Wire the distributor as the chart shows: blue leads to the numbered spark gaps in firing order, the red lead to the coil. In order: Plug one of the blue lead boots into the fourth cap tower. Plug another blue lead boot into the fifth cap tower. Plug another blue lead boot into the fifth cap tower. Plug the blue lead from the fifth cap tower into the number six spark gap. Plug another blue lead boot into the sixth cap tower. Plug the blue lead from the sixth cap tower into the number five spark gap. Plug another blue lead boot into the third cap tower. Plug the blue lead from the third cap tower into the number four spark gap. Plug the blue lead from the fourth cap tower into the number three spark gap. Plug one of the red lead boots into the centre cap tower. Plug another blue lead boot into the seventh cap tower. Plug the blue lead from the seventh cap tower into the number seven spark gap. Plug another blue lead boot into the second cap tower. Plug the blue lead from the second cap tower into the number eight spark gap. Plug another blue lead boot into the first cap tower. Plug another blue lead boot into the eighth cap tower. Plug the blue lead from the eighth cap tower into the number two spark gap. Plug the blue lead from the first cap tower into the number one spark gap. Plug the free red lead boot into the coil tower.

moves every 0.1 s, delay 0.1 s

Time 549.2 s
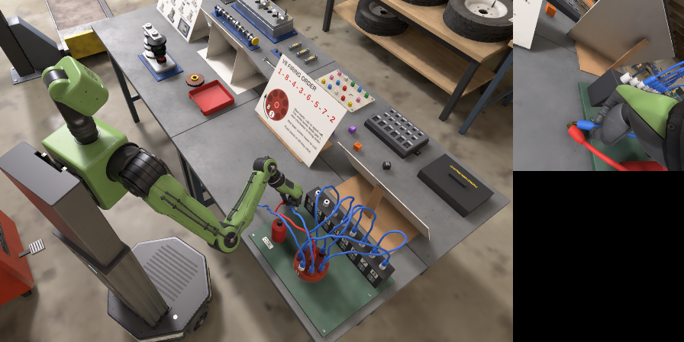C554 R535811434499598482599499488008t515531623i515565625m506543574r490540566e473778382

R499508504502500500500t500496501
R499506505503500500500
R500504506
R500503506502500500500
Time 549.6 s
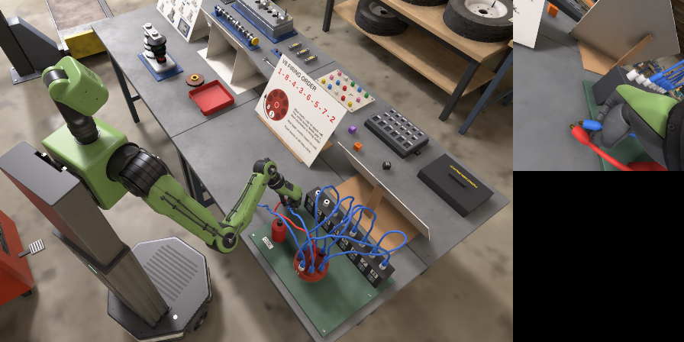C554 R534814436499599485599499488013t514527624i515566625m506543575r490541566e472779383

R499503506502499500500
R499502503502500499500
hold
R500499500500500500500
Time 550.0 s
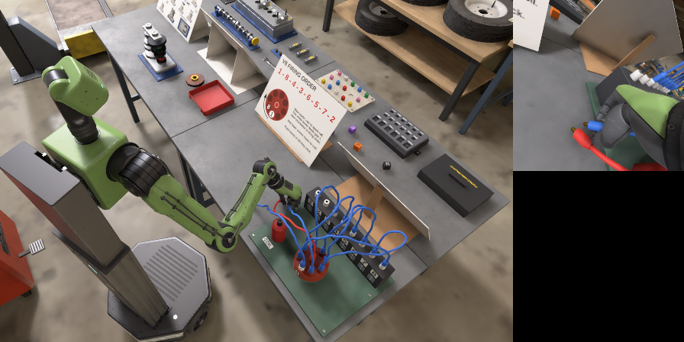C554 R534815438499599488599499488013t515527624i515567625m506543575r490541566e472779384

hold
R500500501
hold
hold
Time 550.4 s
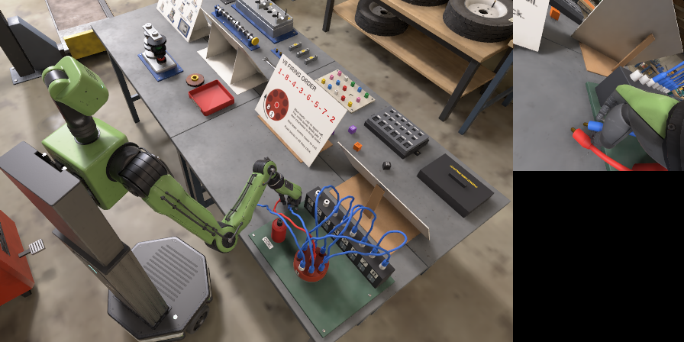C554 R534815438499599488599500488013t515527624i515567625m506543575r490541566e472779384

hold
hold
hold
Rt500506500i500496500
hold
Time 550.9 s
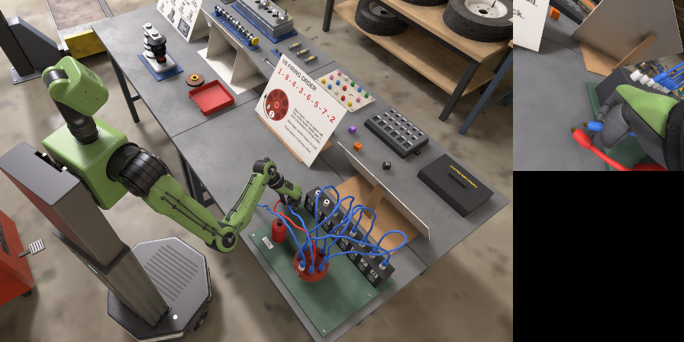C554 R534815438499599488599500488013t515527624i515567625m506543575r490541566e472779384

Ri500496500
Rt500504500i500496500
Rt500504500i500496500
Rt501503499
